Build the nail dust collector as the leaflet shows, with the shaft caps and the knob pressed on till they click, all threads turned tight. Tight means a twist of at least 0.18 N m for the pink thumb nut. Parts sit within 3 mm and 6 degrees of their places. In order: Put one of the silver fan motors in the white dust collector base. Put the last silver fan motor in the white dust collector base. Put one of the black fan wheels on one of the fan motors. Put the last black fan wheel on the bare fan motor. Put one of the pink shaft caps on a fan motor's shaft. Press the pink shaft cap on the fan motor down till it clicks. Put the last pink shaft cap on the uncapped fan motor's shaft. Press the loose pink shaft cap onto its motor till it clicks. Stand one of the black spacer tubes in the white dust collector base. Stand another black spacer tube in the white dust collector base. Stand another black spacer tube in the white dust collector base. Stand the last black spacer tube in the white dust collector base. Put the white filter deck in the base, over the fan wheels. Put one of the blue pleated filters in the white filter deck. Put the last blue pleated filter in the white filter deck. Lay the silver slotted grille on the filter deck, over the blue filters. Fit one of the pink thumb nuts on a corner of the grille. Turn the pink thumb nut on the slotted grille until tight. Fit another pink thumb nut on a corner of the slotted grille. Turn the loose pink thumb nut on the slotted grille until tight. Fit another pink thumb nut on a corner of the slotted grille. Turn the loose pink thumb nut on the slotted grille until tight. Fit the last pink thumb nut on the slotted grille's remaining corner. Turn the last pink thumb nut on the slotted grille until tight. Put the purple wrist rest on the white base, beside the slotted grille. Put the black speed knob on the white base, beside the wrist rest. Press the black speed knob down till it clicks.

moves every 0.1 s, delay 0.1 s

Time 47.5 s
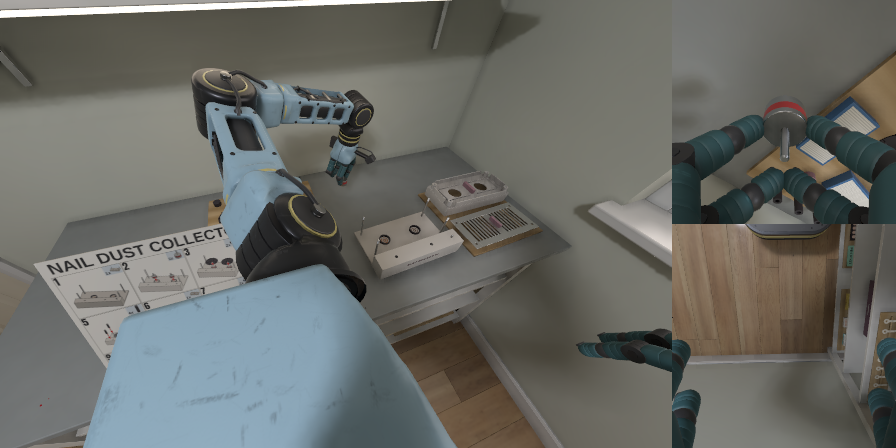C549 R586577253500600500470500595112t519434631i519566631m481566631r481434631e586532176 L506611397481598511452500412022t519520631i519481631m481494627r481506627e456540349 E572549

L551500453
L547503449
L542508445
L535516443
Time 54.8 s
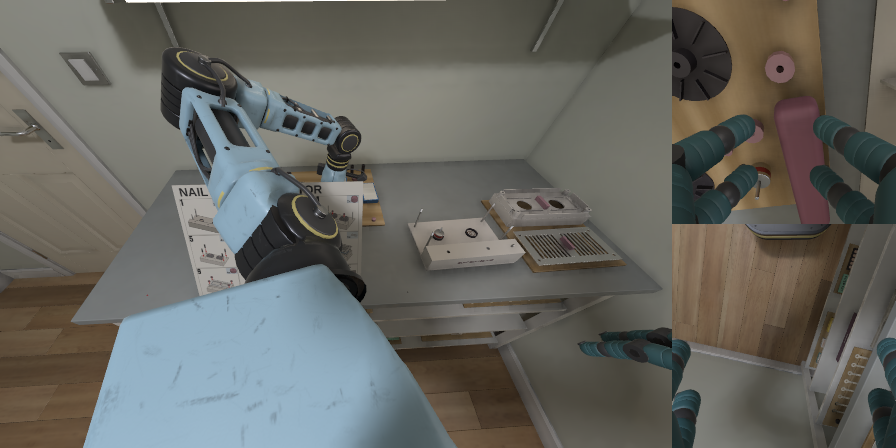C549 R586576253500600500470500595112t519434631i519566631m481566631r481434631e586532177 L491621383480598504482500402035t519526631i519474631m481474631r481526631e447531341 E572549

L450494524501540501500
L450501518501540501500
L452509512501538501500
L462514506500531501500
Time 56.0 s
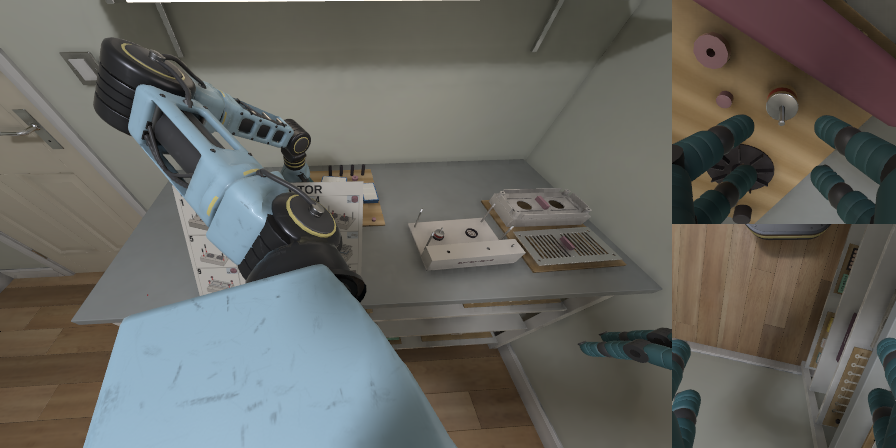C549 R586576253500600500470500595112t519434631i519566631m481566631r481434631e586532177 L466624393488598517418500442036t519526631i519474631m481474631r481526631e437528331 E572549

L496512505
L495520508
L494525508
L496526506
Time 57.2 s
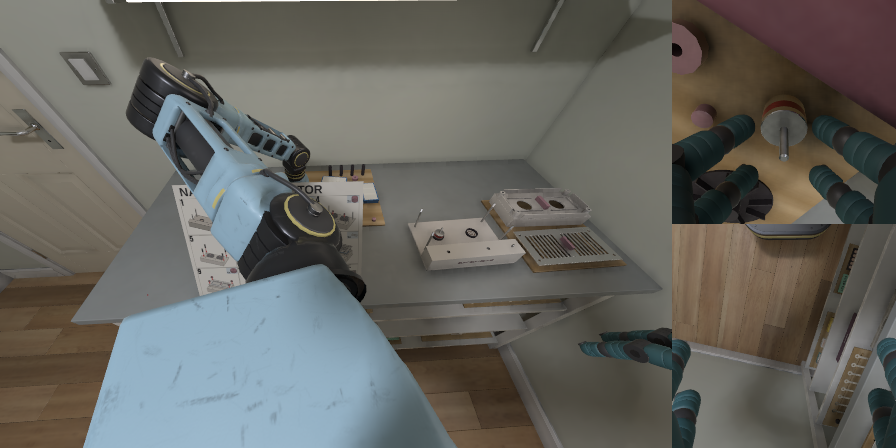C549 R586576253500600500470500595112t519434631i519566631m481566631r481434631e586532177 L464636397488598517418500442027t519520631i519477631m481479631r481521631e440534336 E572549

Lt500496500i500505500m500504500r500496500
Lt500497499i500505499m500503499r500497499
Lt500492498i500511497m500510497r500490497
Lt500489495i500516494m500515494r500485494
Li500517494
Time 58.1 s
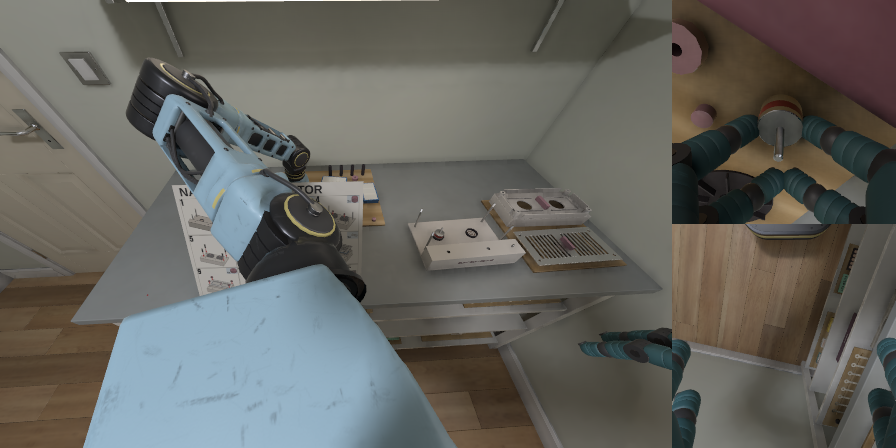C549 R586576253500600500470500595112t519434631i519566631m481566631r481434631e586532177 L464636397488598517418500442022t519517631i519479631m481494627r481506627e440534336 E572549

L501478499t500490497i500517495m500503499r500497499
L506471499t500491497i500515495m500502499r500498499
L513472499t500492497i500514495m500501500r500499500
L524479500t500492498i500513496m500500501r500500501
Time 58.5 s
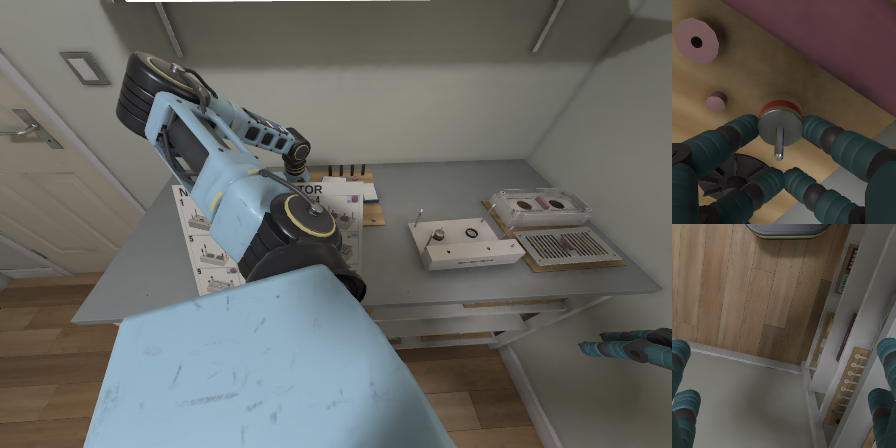C549 R586576253500600500470500595112t519434631i519566631m481566631r481434631e587532177 L466629397488598518418500442022t519517631i519478631m481493627r481507627e439531334 E572549

L533486501t500493498i500512496m500499500r500501500
L535494501m500499500r500501500
L531498501t500494498i500511497m500499500r500501500
L519500500i500510497m500498501r500502501
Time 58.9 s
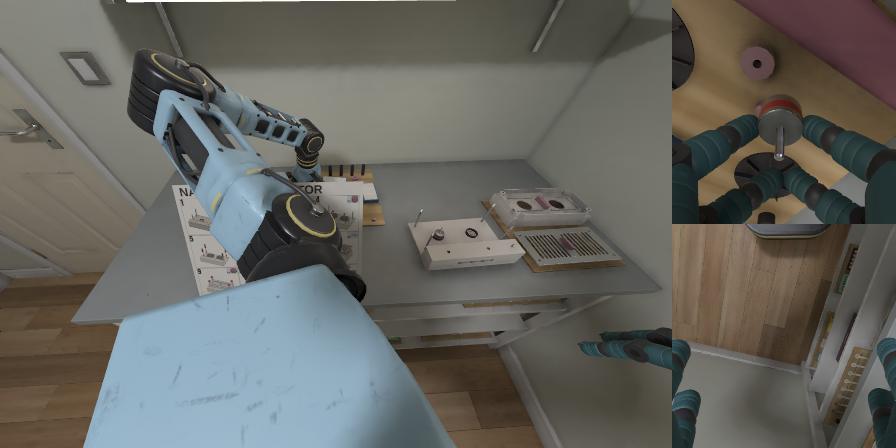C549 R586576253500600500470500595112t519434631i519566631m481566631r481434631e586532177 L476626397488598517419500442023t519517631i519478631m481492628r481508628e441531336 E572549

hold
hold
hold
hold
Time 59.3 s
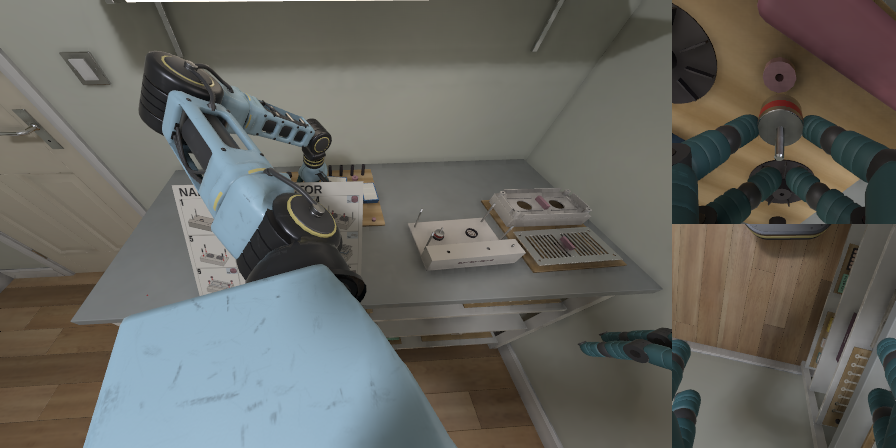C549 R586576253500600500470500595112t519434631i519566631m481566631r481434631e586532177 L479626398488598517419500442023t519517631i519478631m481491629r481509629e443532338 E572549

L500499499
B503502495
B511507482
B521513464
B530518449
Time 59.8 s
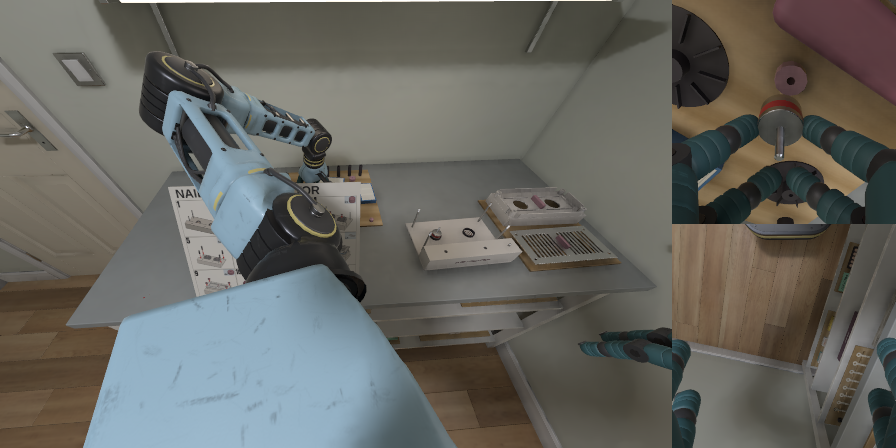C549 R586576253500600500470500595112t519434631i519566631m481566631r481434631e588532178 L480626398488598518418501442023t519517631i519478631m481491629r481509629e444532339 E572549

L504501501 B536521441
B536521441
B531519449
B522514462
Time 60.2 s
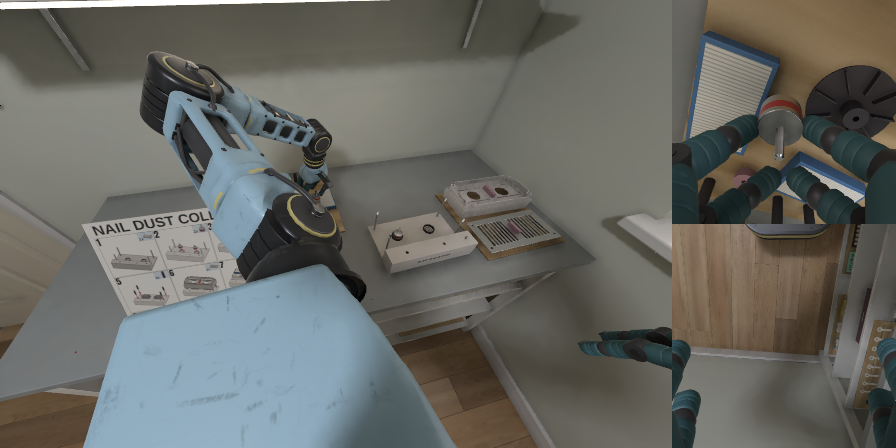C549 R586576253500600500470500595112t519434631i519566631m481566631r481434631e586532176 L479626397488598517418500442023t519517631i519478631m481491629r481509629e442532337 E572549

B512507480
hold
hold
hold
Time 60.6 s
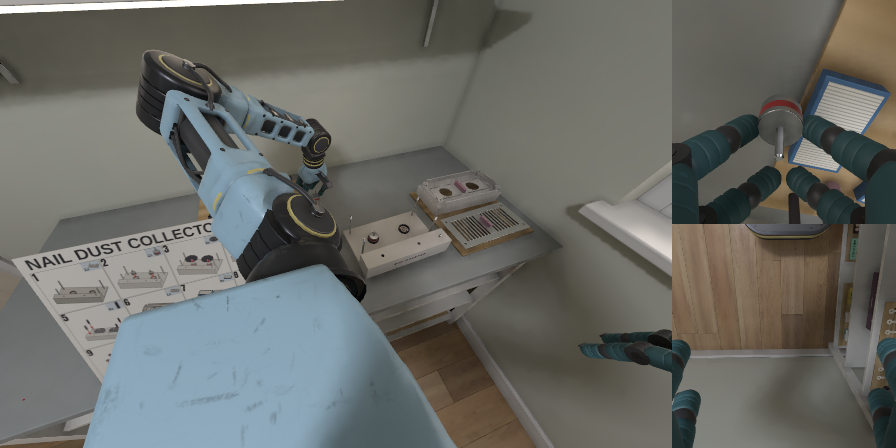C549 R585576252500600500470500595112t519434631i519566631m481566631r481434631e585532175 L478626397488598517418500442023t519517631i519478631m481491629r481509629e441532337 E572549

hold
hold
hold
hold
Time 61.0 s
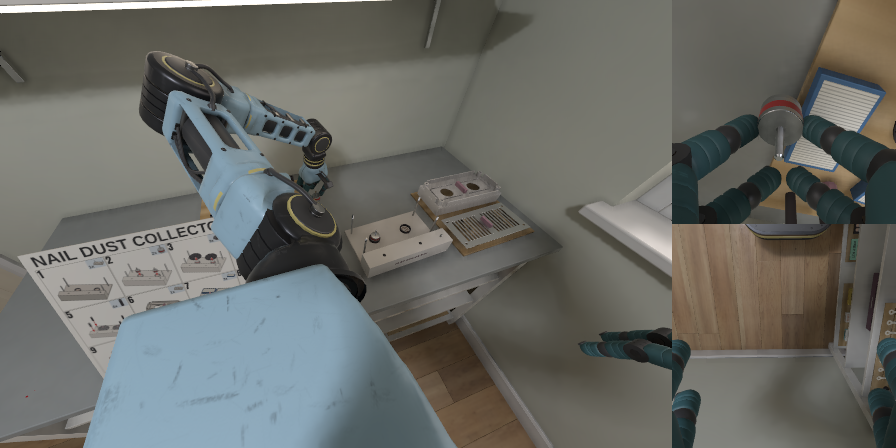C549 R586576253500600500470500595112t519434631i519566631m481566631r481434631e586532176 L479626397488598517418500442023t519517631i519478631m481491629r481509629e442532338 E572549

hold
hold
hold
L512497493
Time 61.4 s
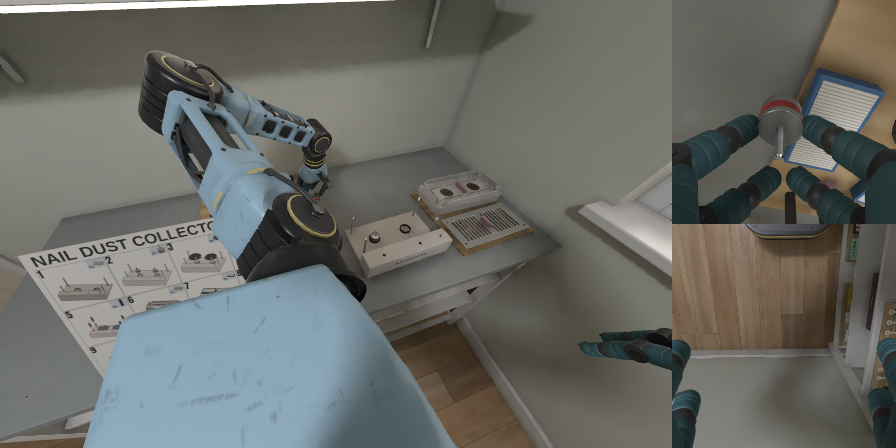C549 R586576253500600500470500595112t519434631i519566631m481566631r481434631e586532177 L479626398488598517418500442023t519517631i519478631m481491629r481509629e443532338 E572549

L526494487
L542492481500499500500
L554491478500498499500
L560491477
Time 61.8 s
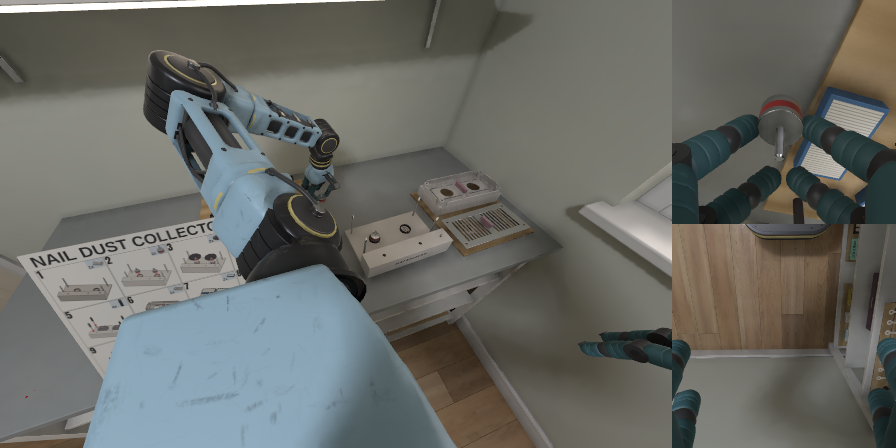C549 R586576253500600500470500595112t519434631i519566631m481566631r481434631e586532177 L488624394488598517419500442023t519517631i519478631m481491629r481509629e445533341 E572549

L563492477500498499500
L564493477501498499500
L565495477501497499500
L565498477
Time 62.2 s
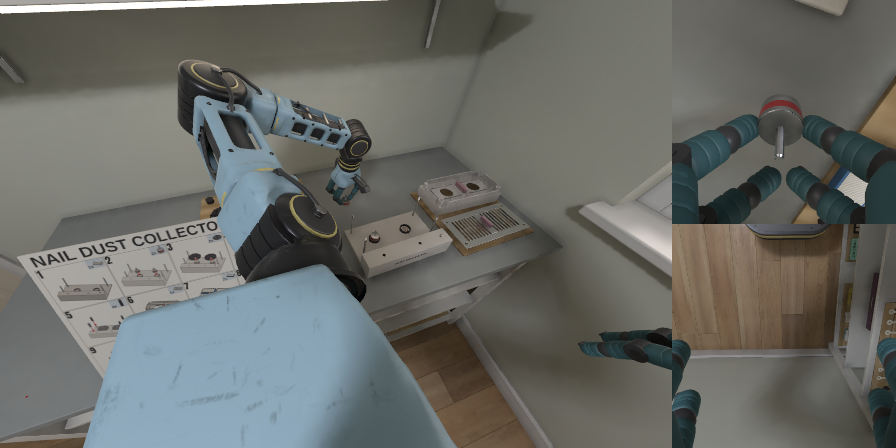C549 R586576253500600500470500595112t519434631i519566631m481566631r481434631e586532177 L506622387488598517420501440023t519517631i519478631m481491629r481509629e451537346 E572549

L564502477500498499500
L564505477500498498500
L563508477501497498500
L562512477
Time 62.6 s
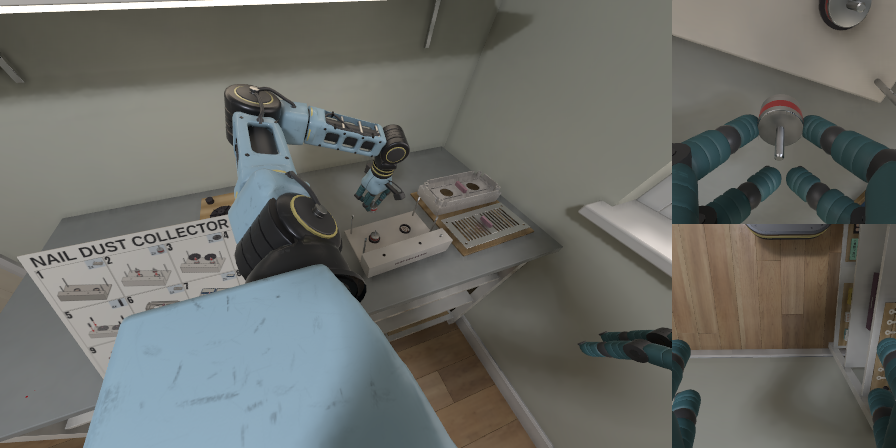C549 R586576253500600500470500595112t519434631i519566631m481566631r481434631e586532177 L531623379488598517422502437023t519517631i519478631m481491629r481509629e467550355 E572549

L559516479501498499500
L548518483
L534518487
L519512492
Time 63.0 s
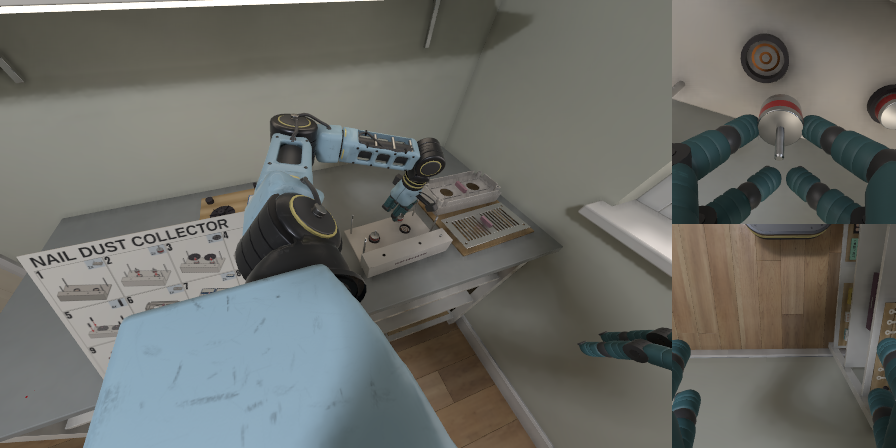C549 R586576253500600500470500595112t519434631i519566631m481566631r481434631e586532177 L547628373488598517423502436023t519517631i519478631m481491629r481509629e479560356 E572549

hold
hold
hold
L499500499500500499500
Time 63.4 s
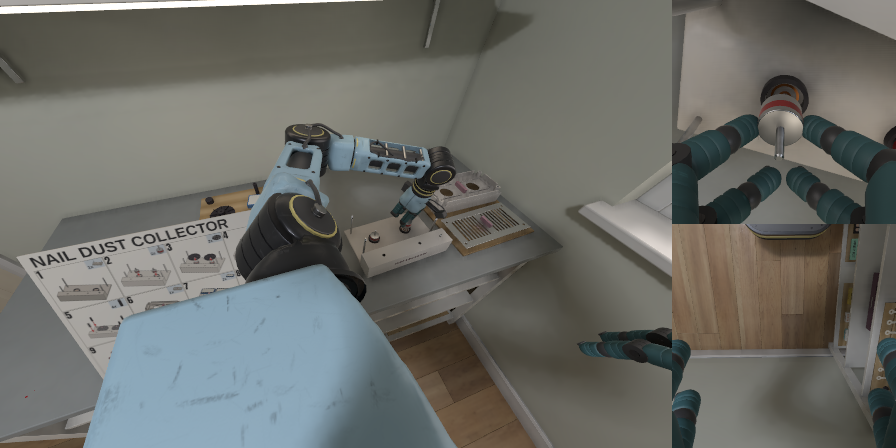C549 R586576253500600500470500595112t519434631i519566631m481566631r481434631e586532177 L552631372488598518424503436023t519517631i519478631m481491629r481509629e483564356 E572549

hold
hold
hold
L499502498
L499505497499500501500
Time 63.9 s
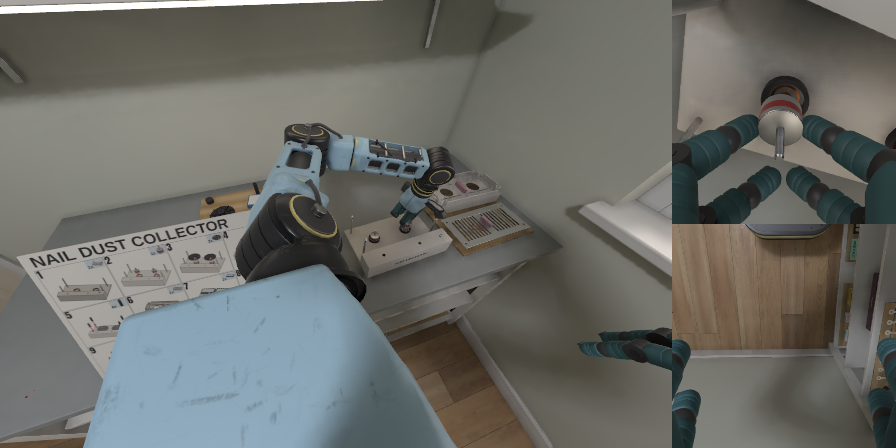C549 R586576253500600500470500595112t519434631i519566631m481566631r481434631e586532177 L552631372489598518424503436023t519517631i519478631m481491629r481509629e483563356 E572549

L499508497
L499509498
L498509499
L499508499
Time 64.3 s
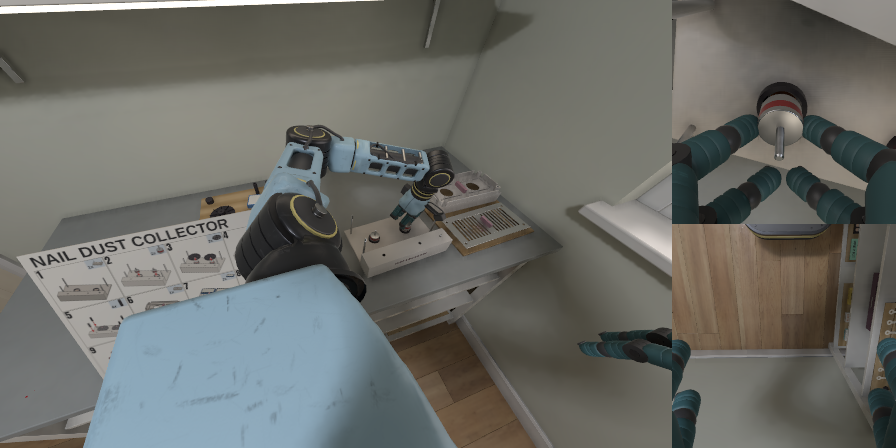C549 R586576253500600500470500595112t519434631i519566631m481566631r481434631e586532177 L552634371488598517424502436023t519517631i519478631m481491629r481509629e484565356 E572549

hold
hold
hold
L499499499
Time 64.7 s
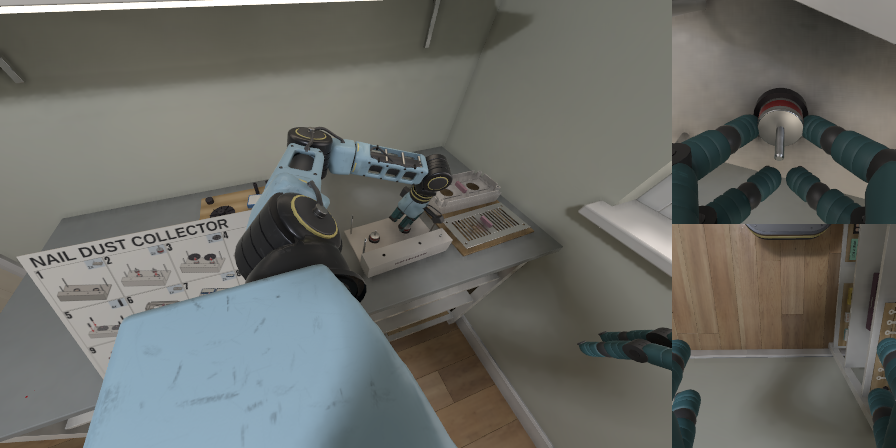C549 R586576253500600500470500595112t519434631i519566631m481566631r481434631e586532177 L552636371488598517424502436023t519517631i519478631m481491629r481509629e484565356 E572549

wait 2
Lt500497499i500505498
Lt500501500i500501500
Lt500502500i500498500m500498500r500502500
Lt500504500i500496500m500495500r500505500
Lt500507500i500493500m500489501r500511501
Lm500488502r500512502
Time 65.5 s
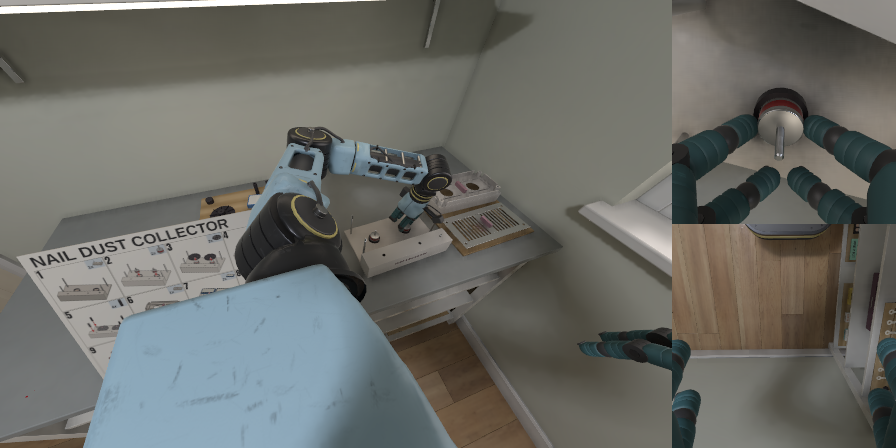C549 R586576253500600500470500595112t519434631i519566631m481566631r481434631e586532177 L552636371488598517424502436029t519520631i519475631m481488629r481512629e484565356 E572549

Lt500504500i500499500m500490502r500510502
Lt500501500i500503500m500493502r500507502
L499493499m500496501r500504501
L499483499
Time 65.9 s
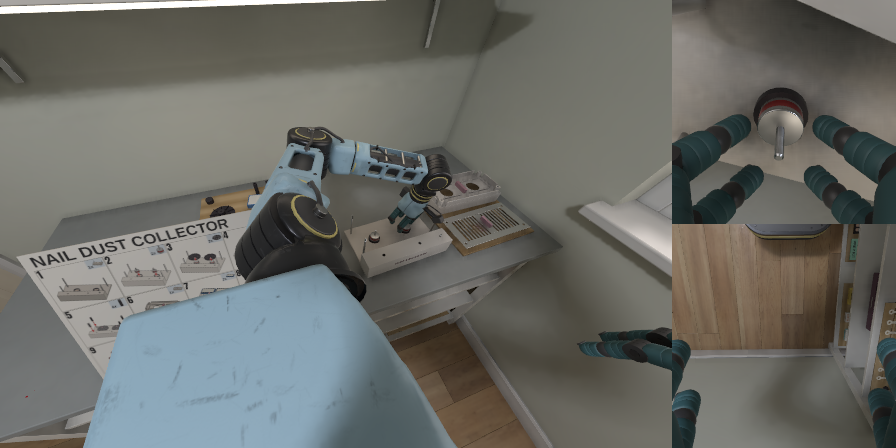C549 R586576253500600500470500595112t519434631i519566631m481566631r481434631e586532177 L552636371488598517424502436036t519525631i519473631m481477631r481523631e484565356 E572549

L498472498
L496466498m500499500
L491466497
L483471496
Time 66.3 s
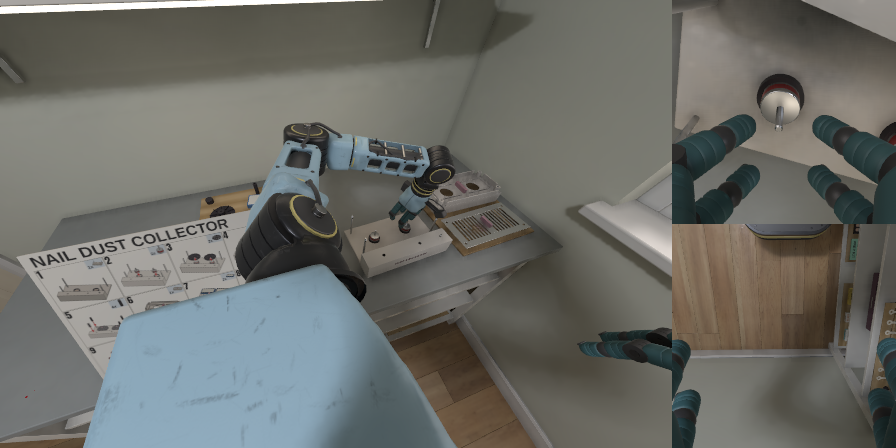C549 R586576253500600500470500595112t519434631i519566631m481566631r481434631e586532177 L552629371489598517423502436034t519525631i519475631m481476631r481524631e482563356 E572549

L477480494
L474490494
L478497495
hold
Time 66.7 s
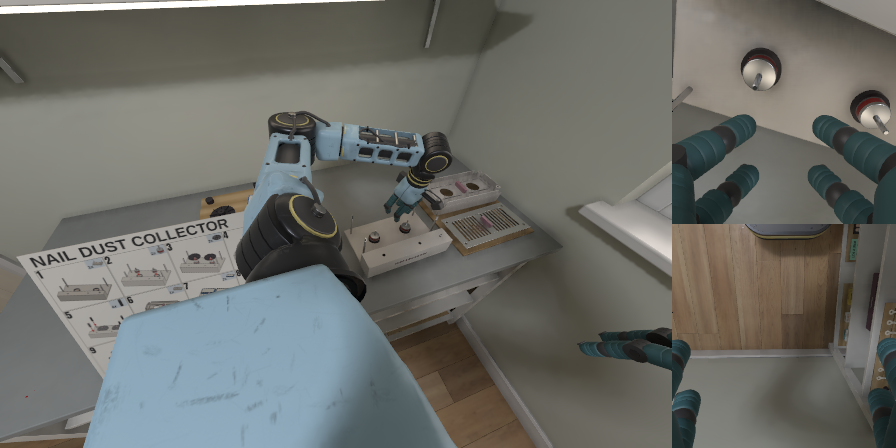C549 R586576253500600500470500595112t519434631i519566631m481566631r481434631e586532177 L545621370489598517423502436034t519525631i519475631m481475631r481524631e476557356 E572549

hold
L498499498
hold
hold
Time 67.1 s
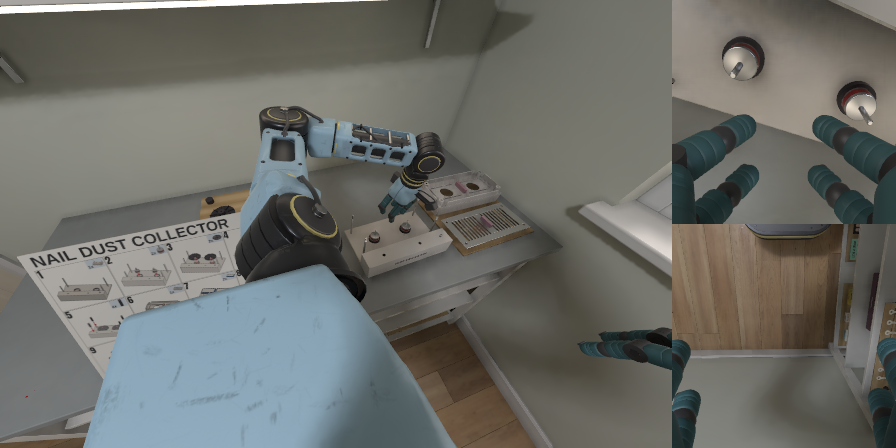C549 R586576253500600500470500595112t519434631i519566631m481566631r481434631e586532177 L542621370488598517424502436034t519525631i519475631m481475631r481524631e473555356 E572549

L499499499r500501500
Lt500506502i500494502m500494502r500507502
Lt500519503i500481503m500480503r500520503
Lt500530502i500467502m500467502r500533502
Lt500534498i500465498m500464498r500535498
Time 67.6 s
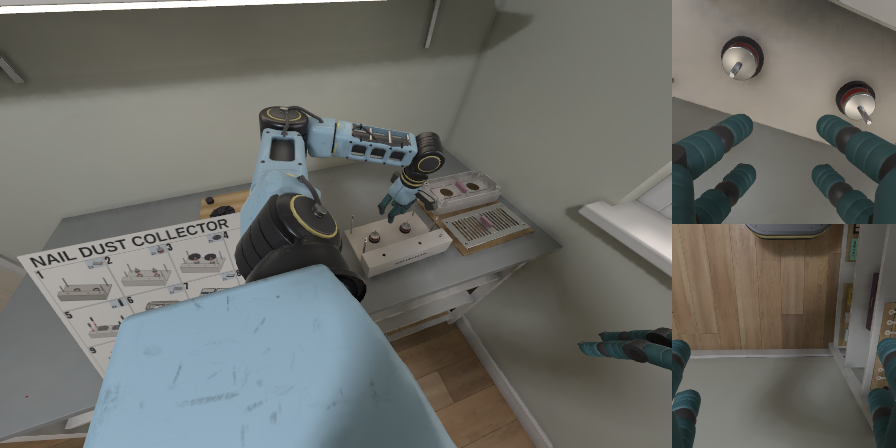C549 R586576253500600500470500595112t519434631i519566631m481566631r481434631e586532177 L542621370488598517424502436045t519531633i519470633m481470633r481530633e473555356 E572549

Lt500525497i500473497r500527497
Lr500515497
hold
Li500498499
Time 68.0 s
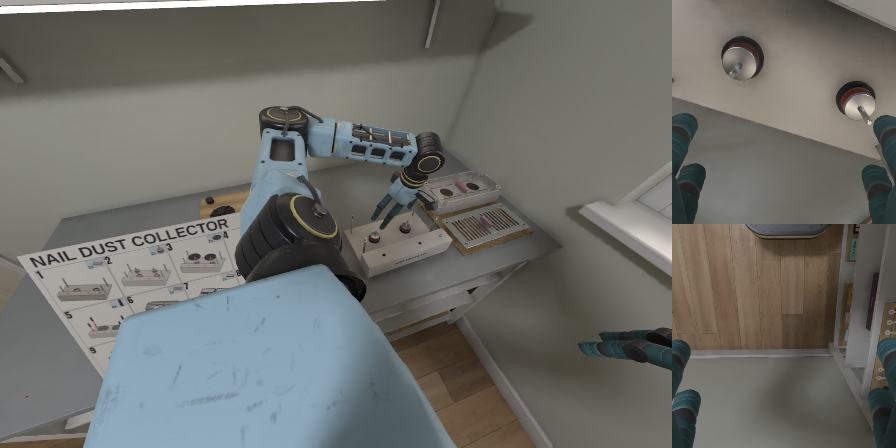C549 R586576253500600500470500595112t519434631i519566631m481566631r481434631e586532177 L542621370488598517424502436112t519565632i519436632m481437632r481564632e473555356 E572549

L497498498t500494500i500506500m500506500r500495500
L486492496t500488500i500512500m500512500r500488500
L473486494500498500500m500512500
L464484493501492500500t500490499i500510499m500511499r500490499
